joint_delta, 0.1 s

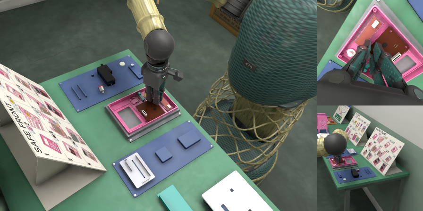R joints 121 40 65 123 -71 -75 -38, 587 -92 42, -1 0 -100, 92 38 -1, 10. Torso joints 443. Camera 1017 394 799, -43 -46 -78, -79 60 8

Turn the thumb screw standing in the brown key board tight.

R519489472494509522756497
